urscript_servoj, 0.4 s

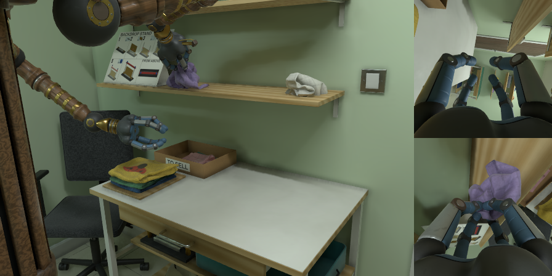R joints 10 105 -103 94 52 -61 -51, 832 183 499, 73 24 -64, -65 54 -54, 7, tips 0 -13 177, 13 0 176, -1 14 176, -13 0 177. L joints 64 81 -138 114 -109 -26 38, 604 111 239, 50 -84 -20, 72 27 63, 49, tips 0 34 179, 35 0 179, 0 -34 179, -34 0 179. Torso joints 451. Base. Camera -358 -878 617, 76 59 -28, 61 -79 -4
servoj([0.1785, 1.8239, -1.7991, 1.6483, 0.9038, -1.0562, -0.8953]) # right
rq_move(246) # right
set_thumb([0.000, -0.013, 0.177]) # right
set_index([0.013, 0.000, 0.176]) # right
set_middle([-0.001, 0.014, 0.176]) # right
set_ring([-0.013, 0.000, 0.177]) # right
servoj([1.1128, 1.4107, -2.4040, 1.9883, -1.9065, -0.4558, 0.6570]) # left
rq_move(191) # left
set_thumb([0.000, 0.034, 0.179]) # left
set_index([0.035, 0.000, 0.179]) # left
set_middle([0.000, -0.034, 0.179]) # left
set_ring([-0.034, 0.000, 0.179]) # left
set_torso([0.451])
set_base([0.000, 0.000, 0.0000])

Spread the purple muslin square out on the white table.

servoj([0.2781, 1.8615, -1.7792, 1.7823, 0.8654, -1.0665, -0.8410]) # right
rq_move(255) # right
set_thumb([0.000, 0.007, 0.164]) # right
set_index([-0.014, 0.000, 0.157]) # right
set_middle([0.000, -0.015, 0.155]) # right
set_ring([0.017, 0.000, 0.156]) # right
servoj([1.1125, 1.4089, -2.4048, 1.9870, -1.9069, -0.4559, 0.6558]) # left
set_ring([-0.033, 0.000, 0.179]) # left
set_torso([0.452])
set_base([0.000, 0.000, 0.0001])
